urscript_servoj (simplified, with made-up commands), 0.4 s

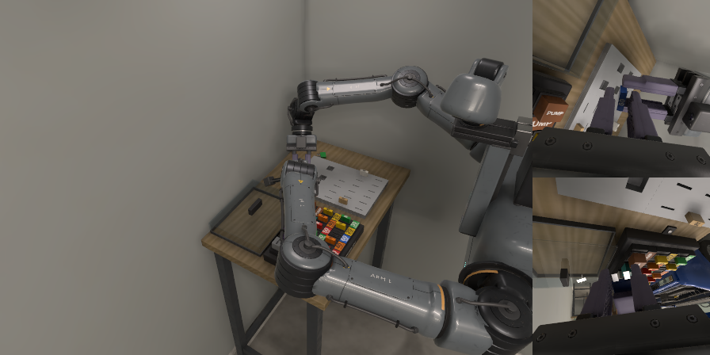R joints 111 25 -126 58 -63 70 21, 596 -174 121, -25 59 -77, -93 -37 1, 28. L joints 100 16 -99 87 -34 4 10, 585 -147 132, 29 -71 -64, 24 -60 77, 22. Torso joints 380. Base. Camera 170 738 948, 40 -66 -64, -88 -47 -7
right: servoj([1.9460, 0.4283, -2.2056, 1.0108, -1.0970, 1.2203, 0.3665])
right: rq_move(178)
left: servoj([1.7504, 0.2751, -1.7309, 1.5149, -0.5959, 0.0756, 0.1668])
left: rq_move(196)
set_torso([0.380])
set_base([0.000, 0.000, 0.0000])

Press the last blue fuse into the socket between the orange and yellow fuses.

right: rq_move(149)
left: servoj([1.7500, 0.2743, -1.7301, 1.5133, -0.5968, 0.0778, 0.1677])
left: rq_move(255)
set_base([0.000, 0.000, 0.0001])
